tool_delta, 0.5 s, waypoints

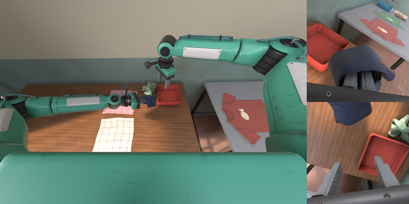R 59 429 443, 0 100 0, -49 0 87, 58. L -30 532 399, 89 32 32, 40 -22 -89, 4. Base. Head 0 54. Camera 1538, 0 81 58, 100 0 0

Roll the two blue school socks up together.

R500499500500500500500 L501500499501500431496 B500499500
